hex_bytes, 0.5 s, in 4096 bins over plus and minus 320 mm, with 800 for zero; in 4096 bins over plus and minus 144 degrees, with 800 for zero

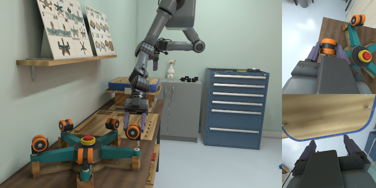R 123 162 1936, 0 100 0, 14 0 99, 94. L -20 308 874, -10 70 -71, -99 0 14, 57. Base. Camera 474, 1 19 98, 100 -3 0

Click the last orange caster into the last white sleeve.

8008008008008008000008028008058038007FF807800800800
